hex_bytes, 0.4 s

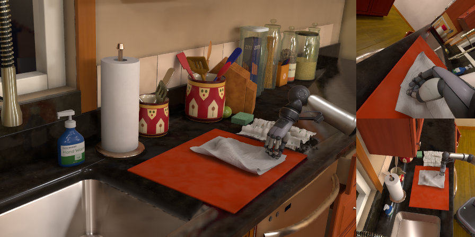R 343 552 1296, -1 100 0, -73 0 -68, 4, tips 13 31 104, 18 48 105, 3 48 106, -10 48 102. Camera 1487, 2 33 95, 100 -5 0

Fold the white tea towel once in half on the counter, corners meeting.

7DB7A6804800800800F4B8008008008008008008008007F3800800800
